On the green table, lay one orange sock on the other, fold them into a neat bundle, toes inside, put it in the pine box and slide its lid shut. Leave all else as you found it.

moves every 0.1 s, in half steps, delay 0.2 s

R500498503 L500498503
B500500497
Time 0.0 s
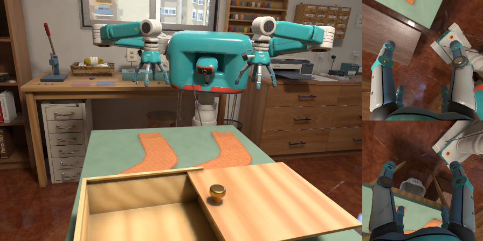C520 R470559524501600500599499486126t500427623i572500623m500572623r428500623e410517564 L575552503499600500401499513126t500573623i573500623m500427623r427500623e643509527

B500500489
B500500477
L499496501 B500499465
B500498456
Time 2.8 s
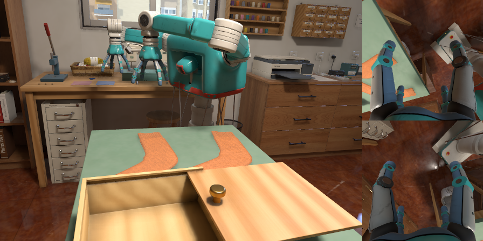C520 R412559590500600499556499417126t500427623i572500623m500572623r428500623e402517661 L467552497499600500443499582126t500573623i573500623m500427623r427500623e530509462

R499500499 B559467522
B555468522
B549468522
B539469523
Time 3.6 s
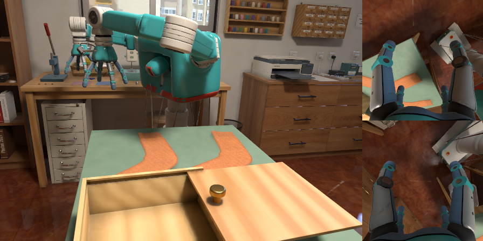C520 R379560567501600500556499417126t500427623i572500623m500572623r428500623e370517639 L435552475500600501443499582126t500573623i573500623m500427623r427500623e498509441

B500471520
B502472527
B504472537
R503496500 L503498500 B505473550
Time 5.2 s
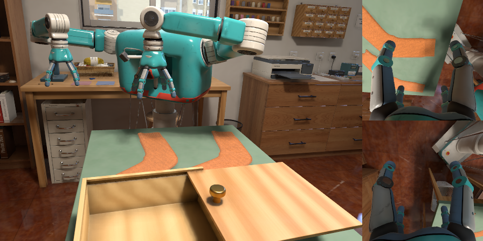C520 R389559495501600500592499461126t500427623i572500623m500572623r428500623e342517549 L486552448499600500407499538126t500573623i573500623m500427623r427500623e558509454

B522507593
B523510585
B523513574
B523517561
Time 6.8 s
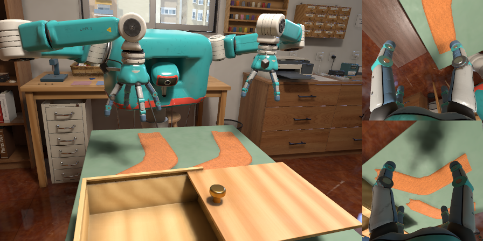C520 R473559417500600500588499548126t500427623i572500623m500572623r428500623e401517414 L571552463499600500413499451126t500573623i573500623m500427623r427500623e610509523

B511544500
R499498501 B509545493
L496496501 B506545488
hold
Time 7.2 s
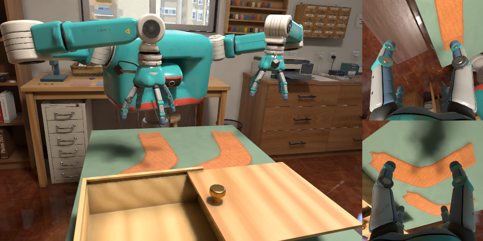C520 R481560414500600501585500553126t500427623i572500623m500572623r428500623e409517407 L576553465499600500416499446126t500573623i573500623m500427623r427500623e612509528

hold
hold
L503498503
hold
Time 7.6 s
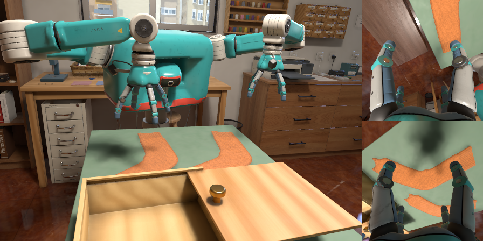C520 R477559414500600500587499550126t500427623i572500623m500572623r428500623e405517409 L573552462499600500414499449126t500573623i573500623m500427623r427500623e612509523

hold
hold
hold
R503498497t500501500i499500500m500499500r501500500 L496500501500498500500t500499500i499500500m500501500r501500500 B500500500
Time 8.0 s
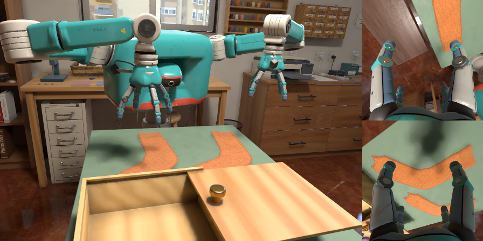C520 R478559414500600500586499551126t500427623i572500623m500572623r428500623e406517408 L574552463499600500414499448126t500573623i573500623m500427623r427500623e612509525

R522500485500492500500t500509500i491500500m500491500r509500500 L477508505500490500500t500491500i491500500m500509500r509500500
R547502474500484500500t500512500i488500500m500488500r512500500 L460514512500480500500t500488500i488500500m500512500r512500500
R559508452500482500500t500511500i489500500m500489500r511500500 L435528503500476500500t500489500i489500500m500511500r511500500
R566514442500480500500t500508499i490500499m500490499r510500499 L425536501501472499500t500492500i489500500m500511500r511500500
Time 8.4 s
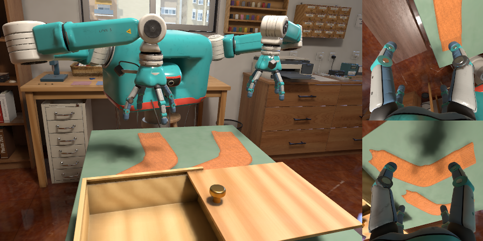C520 R484560412500600500583500556116t500435624i565500624m500565624r435500624e412518407 L570554466499600499419499441117t500565624i565500624m500435624r435500624e611509525

R570518450499478499500t500506500i489500500m500489500r511500500 L424540512499472499500t500494500i489500500m500511500r511500500
R576530453497480500500t500505500i489500500m500489500r511500500 L431546517500474500500t500495500i489500500m500511500r511500500
R572544454497486500500t500506500i488500500m500488500r512500500 L437556514500480500500t500495500i489500500m500511500r511500500
R563552459499490499500t500507500i489500500m500489500r511500500 L441560513500486500500t500494500i489500500m500511500r511500500
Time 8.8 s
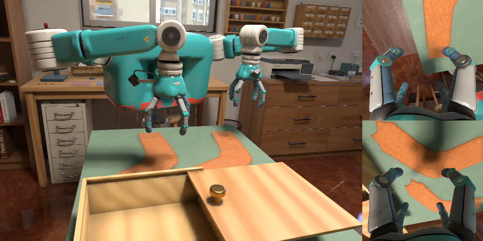C520 R498565400500600500574500567094t500444623i552500623m500552623r448500623e426522407 L554564466500600500432500427095t500556624i552500623m500448623r448500623e607513515

R548552467499494499500t500508500i489500500m500489500r511500500 L446558512500492500500t500492500i489500500m500511500r511500500
R535546476t500508500i488500500m500488500r512500500 L457548509t500491500i488500500m500512500r512500500
R519528488t500508500i488500500m500488500r512500500 L476528506t500491500i488500500m500512500r512500500
R506508497t500509500i488500500m500488500r512500500 L491508502t500492500i488500500m500512500r512500500
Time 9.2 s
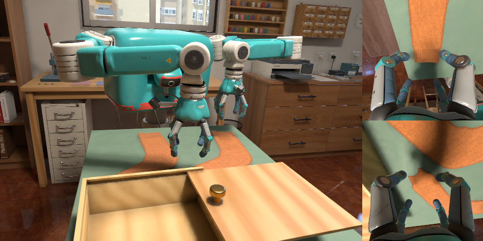C520 R509576392500600500571500571073t500453623i539500623m500539623r461500623e438527408 L543576468500600500437500423074t500547624i540500624m500460624r460500624e603519507

Rt500512500i494500500m500494500r506500500 Lt500489500i494500500m500506500r506500500
Rt500512500i494500500m500494500r506500500 Lt500488500i494500500m500506500r506500500
Rt500512500 Lt500487500
Rt500506498i487500496m500487496r513500496 Lt500494498i488500496m500512496r512500496
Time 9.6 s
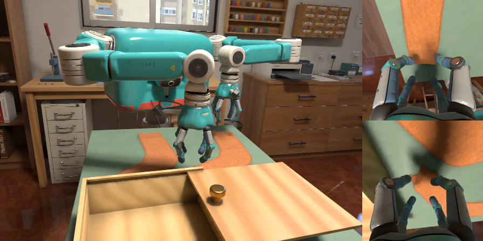C520 R510578391500600500571500571050t500466623i529500624m500529624r471500624e439528408 L542578468500600500437500423052t500535624i530500624m500470624r470500624e603520507

R499494501t500503500i499500500m500499500r501500500 L500496503t500497500i498500500m500502500r502500500
Rt500502500i501500500m500501500r499500500 L500494503t500498500
R500494503 Li504500501m500496501r496500501
Rt500501500
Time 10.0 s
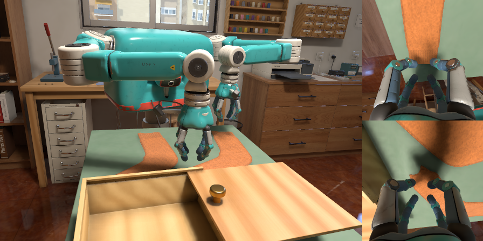C520 R510577391500600500571500571038t500472623i524500623m500524623r476500623e439528408 L542577468500600500437500423039t500528623i524500623m500476623r476500623e603520507

Li501500500m500499500
hold
R499512501 L499512501
R498538504e500514500 L499538501
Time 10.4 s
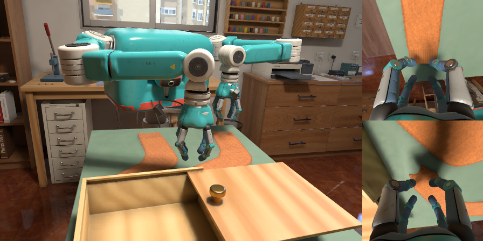C520 R510577392500600500571500571039t500473623i526500623m500526623r474500623e439528408 L542577468500600500437500423040t500527623i527500623m500473623r473500623e603520507

R498554504 L499554501
R498552504 L499552501
R497542503500498500500 L497540500
R499528501 L499528501
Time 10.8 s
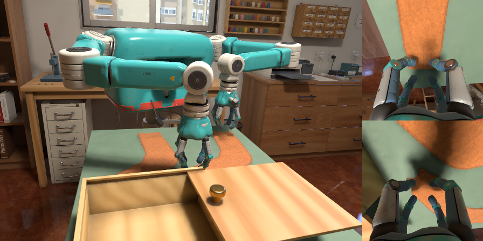C520 R510587392500600500571500571039t500473623i526500623m500526623r474500623e439532408 L542587468500600500437500423040t500527623i527500623m500473623r473500623e603526506

R500516500500500500500 L499518501
R500506503
hold
hold
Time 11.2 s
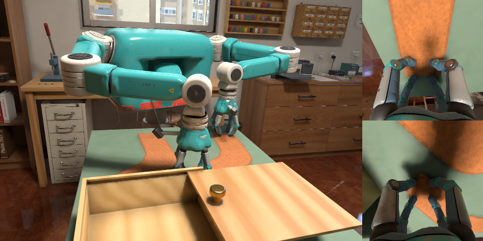C520 R510592392500600500570500571039t500473623i526500623m500526623r474500623e439535409 L542591468500600500437500423040t500526623i527500623m500473623r473500623e602529506

hold
Lr500500501
R500498500 Lt500501500
R499502501
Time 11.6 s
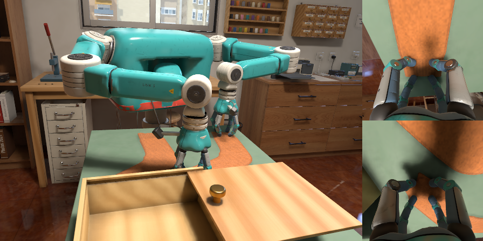C520 R510592392500600500570500571039t500473623i526500623m500526623r474500623e439535409 L542591468500600500437500423040t500526623i527500623m500473623r473500623e602529506

R499502501
Lr499500500
hold
hold
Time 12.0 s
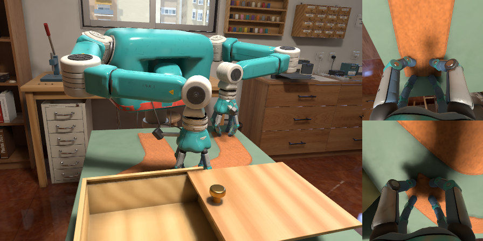C520 R510592392500600500570500571039t500473623i526500623m500526623r474500623e439535409 L542591468500600500437500423040t500527623i527500623m500473623r474500623e602529506

hold
R499500501t500504500i496500500m500497500r504500500 L499500501t500496500i496500500m500504500r504500500
R499502501t500505500m500496500 L499502501t500495500i495500500m500505500r505500500
Ri495500500m500496500r504500500 Lt500495500i495500500
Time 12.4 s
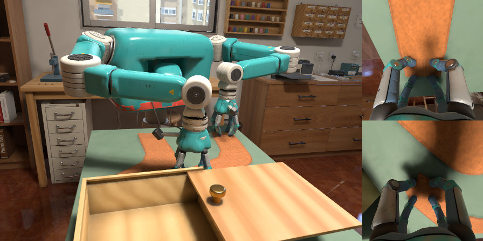C520 R510592392500600500570500571039t500474623i526500623m500526623r474500623e439535409 L542591468500600500437500423039t500526623i526500623m500474623r474500623e602529506

Rt500505500i495500500m500496500r504500500 Lt500495500i495500500m500505500r505500500
Rt500505500m500496500r504500500 Lt500495500i495500500m500505500r504500500
Ri496500500m500496500r504500500 Lt500495500i495500500r504500500
Rt500505500i496500500m500496500r504500500 Lt500495500i495500500m500504500r504500500
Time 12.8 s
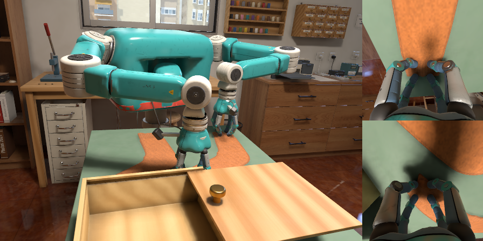C520 R510593392500600500570500571028t500480623i520500623m500522623r479500623e439535409 L542592468500600500437500423027t500520623i521500623m500480623r480500623e602529506

Rt500505500i496500500m500496500r504500500 Lt500495500i495500500m500504500r504500500
Rt500505500i496500500m500496500r504500500 Lt500495500i495500500m500504500r504500500
Rt500505500i496500500m500496500r504500500 Lt500495500i495500500m500504500r504500500
Rt500505500i495500500m500496500r504500500 Lt500495500i495500500m500504500r504500500
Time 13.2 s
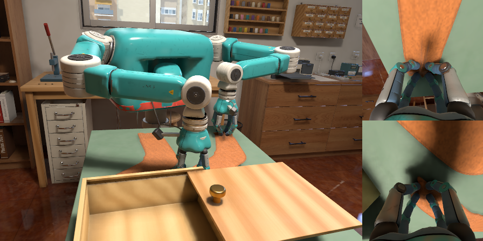C520 R510593392500600500570500571019t500486623i517500623m500518623r483500623e439535409 L542592467500600500437500423017t500514623i515500623m500484623r484500623e602529506

Rt500505500i495500500m500496500r504500500 Lt500495500i495500500m500504500r504500500
Rt500505500i495500500m500495500r505500500 Lt500494500i494500500m500504501r504500501
Rt500506500i495500500m500495500r505500500 Lt500494499i494500499m500504500r505500500
Rt500506500i494500500m500494500r505500500 Lt500498499i493500499m500505500r505500500
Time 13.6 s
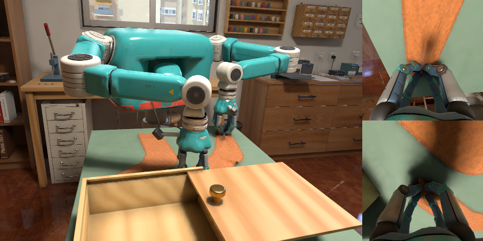C520 R510592392500600500570500571011t500491624i513500624m500516623r486500623e439535409 L542591467500600500437500423009t500510624i511500624m500488623r487500623e602529506

R500500500t500507499i493500499m500494499r506500499 L500500503i496500499m500506500r507500500
R499484501t500502498i496500499m500493499r507500499 L500484500i497500498m500507499r507500499
R498466504i497500498m500493499r508500499 L497466500m500508499r508500499e503474500
R494446505m500493499r508500499 L493448501t500498499i497500498m500510500r511500500
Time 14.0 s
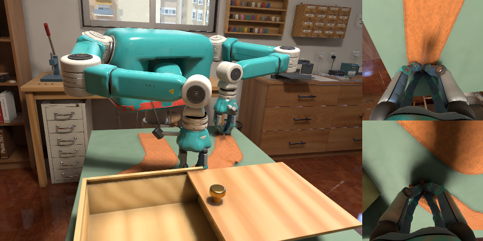C520 R510591392500600500570500571006t500492626i511500625m500512624r489500624e439534409 L542590467500600500437500423007t500510624i511500625m500490625r490500625e602528506

R490436509m500492499r510500501 L487438504t500496498i493500497m500509497r511500498
R487436509m500491500r510500500 L486436505t500491496i486500494m500515491r515500491
R487444509m500489500r510500498 L484442503t500487493i481500490m500521485r521500484
R491464508t500505497i492500496m500489494r513500494 L490464504t500486493i480500488m500523484r522500483
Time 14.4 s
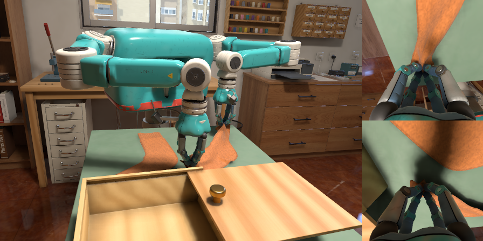C520 R508580394500600500570500571005t500492624i512500624m500510627r492500628e437529408 L540579468500600500437500423005t500509624i510500624m500491627r492500628e601521505

R496484504t500510495i485500493m500483488r520500490 Li480500488m500522485
Rt500514492i480500488m500477482r527500484
Lr521500486
Rm500477485
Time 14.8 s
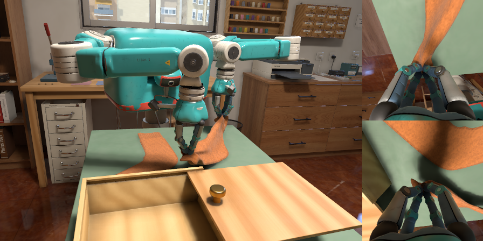C520 R507575394500600500570500571003t500493624i510500624m500509626r494500627e436527407 L539574468500600500437500423003t500507624i509500624m500492625r492500625e601518505

hold
hold
hold
R482498489500496500500 L469498490499494501500
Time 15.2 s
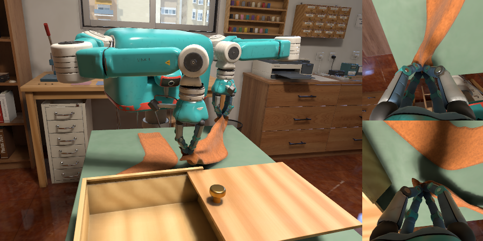C520 R507575394500600500570500571003t500493624i510500624m500509626r495500627e436527407 L539574468500600500437500423003t500507624i509500624m500492625r492500625e601518505

R464500473500490500500 L439500480497490503500
R451502461500488500500 L416500471496488504500
R448502458500488500500 L410500466496486504500
R445498458500486500500 L407500466496486504500
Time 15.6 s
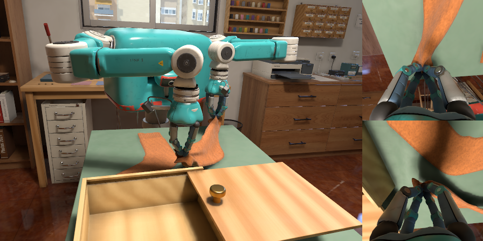C520 R501576389500600500566500575003t500493624i510500624m500509626r495500627e430527407 L528575464498600499442498419003t500507624i509500624m500491625r492500625e593519497

R444500456500486500500e456494499 L405500467496486504500
R444502456500486500500e462494500 L405502467496486504500
R445502461500486500500e465496500 L408504470494486505500
R440510473500488500500 L412512480495490507500
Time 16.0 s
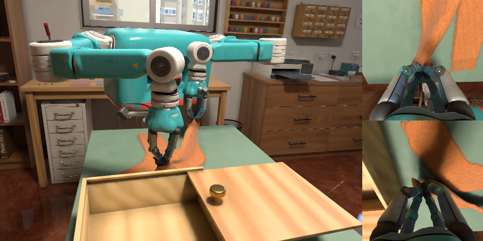C520 R491576381500600500559500581003t500493624i510500624m500509626r495500627e424526406 L510575457496600496449495414003t500507624i509500624m500491625r493500625e581520488

R438520489 L420520492493494507500
R441526500 L431526501493496507500
R444530507500498500500 L442530507494498505500
R453532510 L453532510496500504500
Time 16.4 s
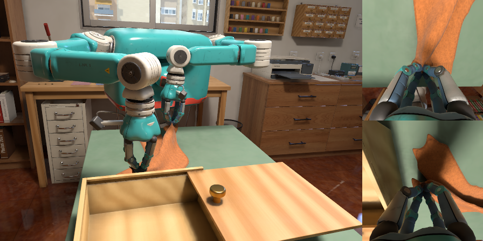C520 R477581376500600500554500584003t500493624i510500624m500509626r495500627e411527407 L490580453492599491456488411003t500507624i509500624m500491625r493500625e563523480

R460530507 L460530512
R466526504 L467526511
R470522503 L471522510
R481514503 L483512508
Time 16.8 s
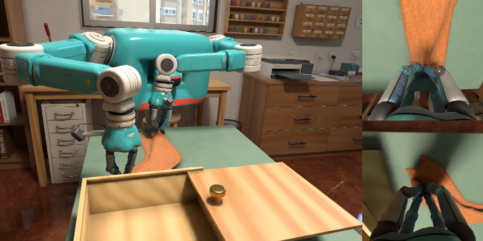C520 R468588377500600500553500585003t500493624i510500624m500509626r495500627e403530409 L481587455490599489456486411003t500507624i509500624m500491625r493500625e556527479

hold
hold
hold
L499498501
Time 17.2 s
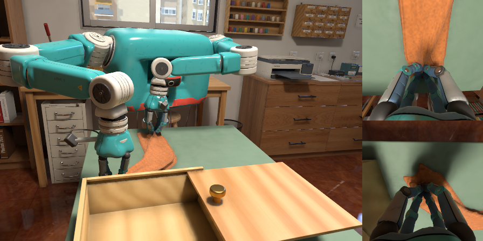C520 R465590377500600500553500585003t500493624i510500624m500509626r495500627e401530410 L479589456490599489456486411003t500507624i509500624m500491625r493500625e555528479

Rt500513493i481500489m500478486r524500486 Lt500488493m500521487
R500496503t500505496i490500493m500488491r513500492 Lt500496496i489500493m500512492r511500492
R499494501t500489499i506500498m500506496r490500498 L499494501t500511499i507500498m500493497r492500497
R499490501t500479500i518500499m500519497r478500497 L499490501t500518499i519500499m500481498r479500498
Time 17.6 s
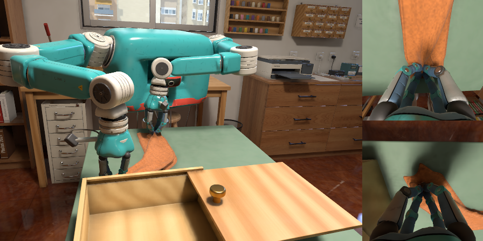C520 R465590377500600500553500585003t500493624i510500624m500509626r495500627e401530410 L479589456490599489456486411003t500507624i509500624m500491625r493500625e555528479

R500484500t500480500i520500500m500520498r474500498 L500482500t500522501i521500500m500478499r477500499
R501472501t500485500m500518500r479500497 L501458501m500482500
R499460501t500494500i508500501m500509501r489500499 L507436505t500507500i508500500m500491500r491500500
R497460503i502500500m500503500r497500499 L533434513501500499500m500497500r497500500
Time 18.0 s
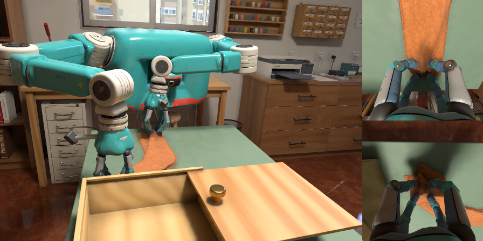C520 R465587377500600500553500585041t500473623i527500623m500527623r474500624e401529410 L479584456490599489456486411042t500528623i527500623m500473623r473500623e555526478

R496470501 L564444523
R496482498m500499500 L589460530503500497500
R494488497 L600474536504500496500
R493492498 L604478538504500496500
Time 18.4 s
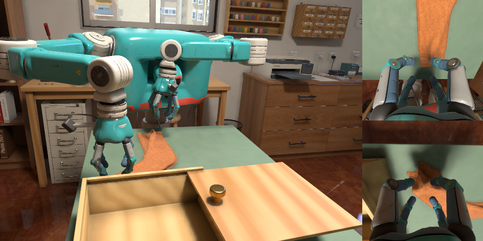C520 R465581377500600500553500585046t500470623i529500623m500530623r470500623e400526410 L492573460491599490456487411047t500530623i530500623m500470623r470500623e567520482

R494494500 L604478538504500496500
R494496500 L604480538504500496500
R494494500 L602480537504500496500
R494494500 L604480538506500495500
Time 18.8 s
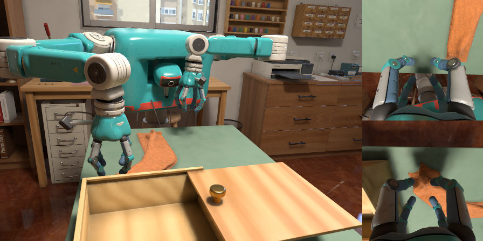C520 R464580376500600500553500585046t500470623i529500623m500529623r470500623e399526410 L514569468493600493456491411047t500530623i530500623m500470623r470500623e587517492

R494494500 L604478538506500495500
R494494500 L604478538504500496500
R493494498e500500500 L603478536504500496500e566482594
R494492497e494492503 L604480538504500496500
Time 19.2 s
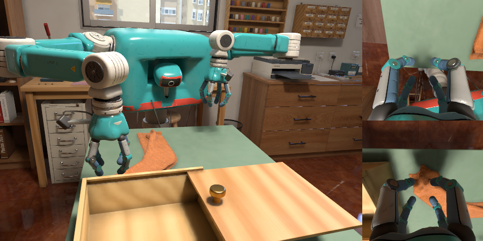C520 R463579376500600500553500585046t500470623i529500623m500529623r470500623e398526410 L537565476496600496456495411047t500530623i530500623m500470623r470500623e604515509

R496494498 L602480537504500496500
R494494500 L595482536504500496500
R494494500 L581480529503500494500
L547488519
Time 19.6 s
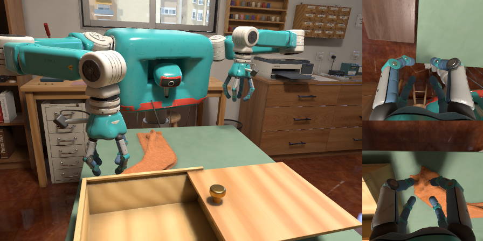C520 R462579375500600500553500585046t500470623i529500623m500529623r470500623e398524410 L559561483498600499455498410047t500530623i530500623m500470623r470500623e615512530

L515494505
hold
L497498500500500500500
hold
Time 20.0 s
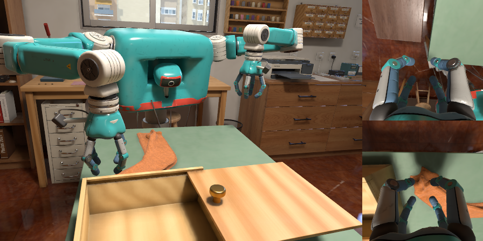C520 R461579375500600500553500585046t500470623i529500623m500529623r470500623e398524410 L565560486500600500455500411047t500530623i530500623m500470623r470500623e616512536

hold
hold
L499498501
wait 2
R498524504500498500500
R497548506
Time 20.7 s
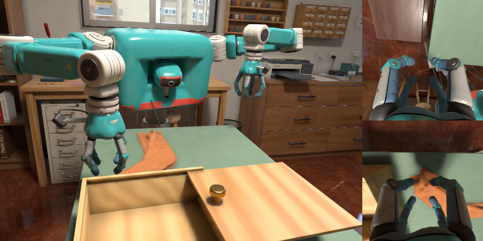C520 R461579375500600500553500585046t500470623i529500623m500529623r470500623e398524410 L565560486500600500455500410047t500530623i530500623m500470623r470500623e616512536

R497554506500498500500
R498544504499498499500
R500534503
R499524501
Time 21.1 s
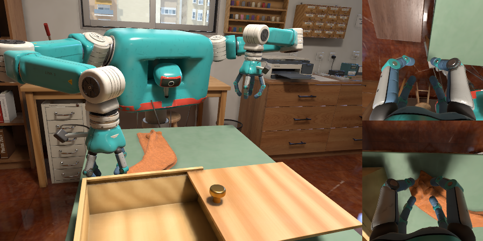C520 R461589376500600500552500586046t500470623i529500623m500529623r470500623e397529411 L565560486500600500455500410047t500530623i530500623m500470623r470500623e616512536

R500510500
R499502501
hold
Rm500501501
Rt500505500i496500500m500497500r503500500
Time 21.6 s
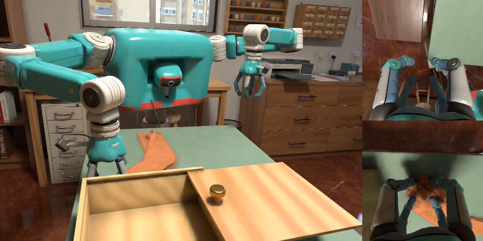C520 R461592376501600500551500586045t500470623i529500623m500529623r471500623e397531411 L565560486500600500455500410047t500530623i530500623m500470623r470500623e616512536

Ri495500500m500496500r504500500
R499500501t500505500r504500500
Rt500505500i495500500m500496500r504500500
Rt500505500i495500500m500496500r504500500
Rt500505500i495500500r504500500
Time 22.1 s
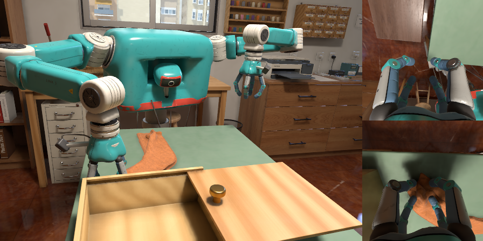C520 R461592376501600500551500586038t500475623i525500623m500526623r474500623e397531411 L565560486500600500455500410047t500530623i530500623m500470623r470500623e616512536

Rt500505500i495500500m500496501r504500501
Rt500505500i495500500r504500501
Rt500505500i495500500m500496500r504500500
R497500500t500505500i495500500m500495500r506500500
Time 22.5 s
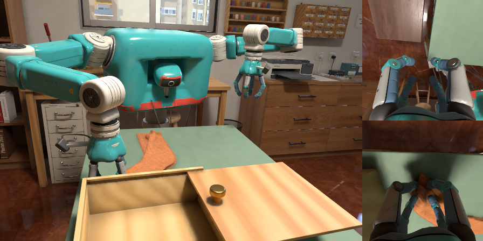C520 R461592376501600500551500586028t500481623i520500623m500523623r478500623e397531411 L565560486500600500455500410047t500530623i530500623m500470623r470500623e616512536

Rt500505500i495500500m500495500r506500500
Rt500505500i495500500m500495500r505500500
Rt500506500i494500500m500495500r506500500
Rt500506500i494500500m500494500r506500500
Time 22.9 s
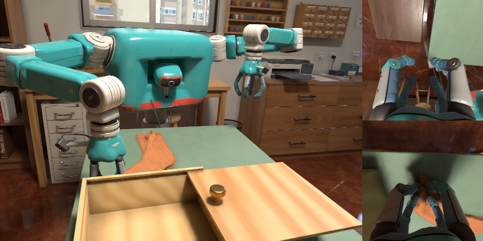C520 R461592376501600500551500586019t500487623i515500623m500519623r483500624e397530411 L565560486500600500455500410047t500530623i530500623m500470623r470500623e616512536

Rt500506500i494500500m500494500r506500500
Rt500506499i493500499m500494499r506500499
R497498503t500507499i492500498m500493499r507500499
R501482507499498501500t500504498i490500500m500493499r507500499
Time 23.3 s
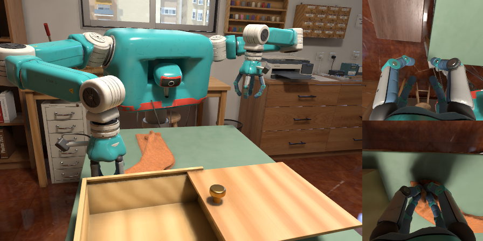C520 R461592376501600500551500586010t500492624i511500625m500515624r487500624e397530411 L565560486500600500455500410047t500530623i530500623m500470623r470500623e616512536

R508462515497498503500t500503498i496500498m500493499r507500499
R517448528489496502500m500491499r509500501
R522446539481492503500m500492498r510500500
R521454543474488504500i494500497m500494497r512500498
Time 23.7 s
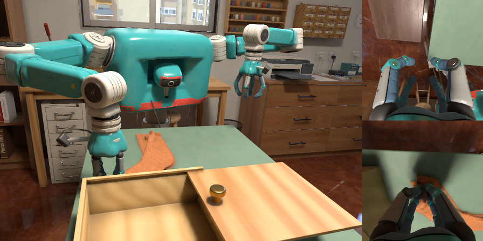C520 R462587378500600498550502586007t500493625i510500627m500513625r490500625e397528411 L565560486500600500455500410047t500530623i530500623m500470623r470500623e616512536

R518466543470486508500t500507497i486500494m500487493r513500491
R515474543468484510500t500511494i480500490m500481489r519500486
R514480542468484510500t500514492i476500486m500477486r523500482
R512484543468484510500
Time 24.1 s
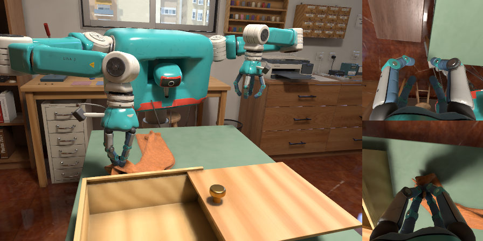C520 R466579385497598481543519588006t500494624i510500625m500513626r492500628e397524411 L565560486500600500455500410047t500530623i530500623m500470623r470500623e616512536

R512488543468484510500r522500485
R513490545470484511500e532496490
R516494547468484513500e546500488 Le499498499
R519502550468486513500e561502487
